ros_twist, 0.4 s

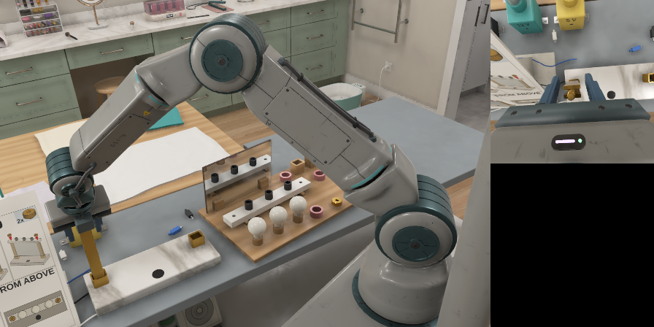R 623 302 172, 44 -12 -89, -26 -97 0, 46. Camera -158 560 759, 62 -59 -51, -71 -70 -5

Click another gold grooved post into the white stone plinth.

twist: {linear: {x: -0.061, y: 0.017, z: 0.139}, angular: {x: 0.00, y: 0.00, z: 0.00}}
gripper: {position: 0.046}
